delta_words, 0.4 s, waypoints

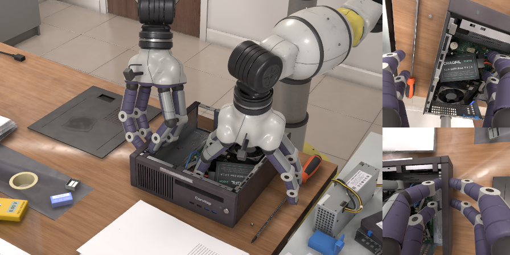R -76 850 1221, -1 93 -38, -84 19 51, 11, tips 29 -19 234, 29 18 233, -29 21 233, -29 -6 231. L 157 883 1122, 4 99 16, -96 0 29, 202, tips 29 115 234, 29 -115 234, -29 -116 235, -29 115 235. Camera 930, 1 55 84, 100 -2 0

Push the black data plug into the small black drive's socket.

R right 1 up 2 tipright 1 close 11t500528486i500461480m500463482r500533480 L left 1 up 1 near 3 tipaway 0t500500500i500500500m500500500r500500500
